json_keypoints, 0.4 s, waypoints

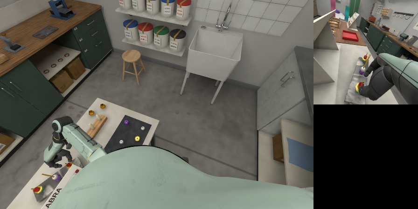R 426 413 125, -25 -5 -97, -22 98 0, 19, tips 19 29 148, 20 83 150, 8 53 90, -13 49 80. Base. Camera 98 -23 953, 53 -18 -83, -32 -95 0
{"arm": {"points": [455.6, 419.3, 240.9, 429.9, 394.0, 124.9, 421.3, 432.1, 125.0], "thumb": [19.3, 29.5, 148.2], "index": [20.4, 82.6, 149.8], "middle": [7.9, 52.6, 89.6], "ring": [-13.4, 48.6, 79.6]}, "base": [0.0, 0.0, 0.000]}

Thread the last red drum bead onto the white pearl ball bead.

{"arm": {"points": [459.3, 379.0, 268.5, 431.0, 357.5, 152.2, 425.6, 396.5, 153.0], "thumb": [19.4, 28.9, 148.2], "index": [20.2, 83.0, 149.8], "middle": [7.9, 52.6, 89.7], "ring": [-13.3, 48.6, 79.7]}, "base": [0.3, 0.0, 0.000]}
